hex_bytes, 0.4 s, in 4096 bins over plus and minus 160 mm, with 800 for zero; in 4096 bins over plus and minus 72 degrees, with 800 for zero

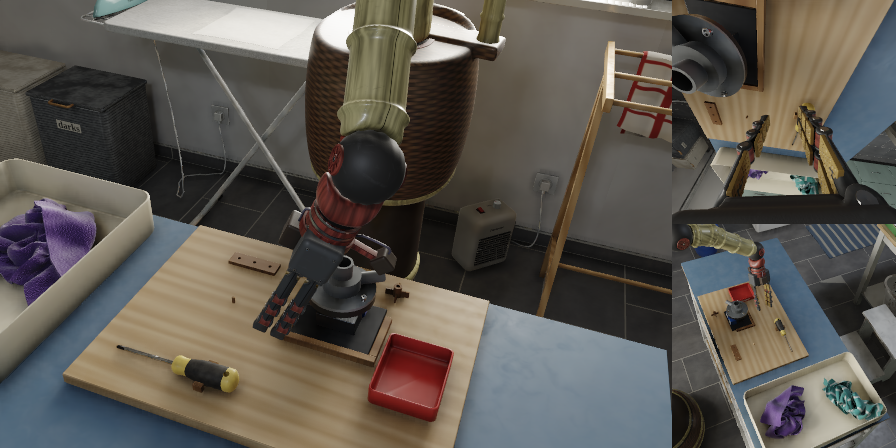R -54 615 647, -37 91 15, -17 9 -98, 46. Camera 759, 2 59 81, 100 -4 0

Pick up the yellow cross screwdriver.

757A6AA0B81E6C5912A6E
